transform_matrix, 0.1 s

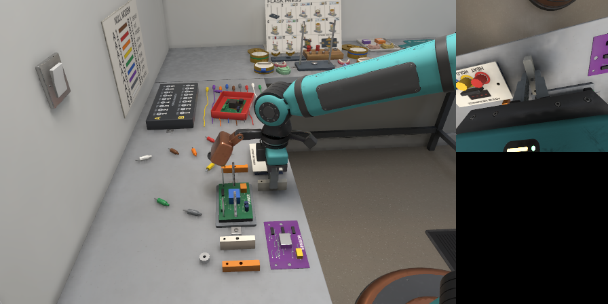R 564 -82 826, 0 0 -100, -37 93 0, 13. Base. Camera 422 576 1372, 31 -77 -56, -94 -35 -4
matrix: -0.928 -0.372 0.001 0.564 -0.372 0.928 -0.003 -0.082 0.000 -0.003 -1.000 0.826; gripper: 0.013
base: 0.000 0.000 0.000

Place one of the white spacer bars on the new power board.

matrix: -0.928 -0.372 0.002 0.564 -0.372 0.928 -0.003 -0.082 -0.001 -0.003 -1.000 0.827; gripper: 0.009
